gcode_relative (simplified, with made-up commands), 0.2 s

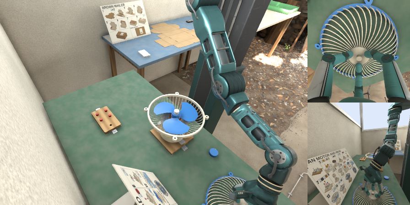R 143 567 826, 0 0 -100, -74 -67 0, 33, tips 0 -25 152, 22 13 152, -21 12 152. Base. Camera 531 593 1479, -31 -65 -69, -92 39 5

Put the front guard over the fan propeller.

G91 G1 X0.0 Y0.0 Z0.0 A0.0 B0.0 C0.0 S32.1
M100 (thumb) 0.0 2.5 0.0
M100 (index) -1.9 -0.8 0.0
M100 (middle) 1.9 -1.1 -0.1
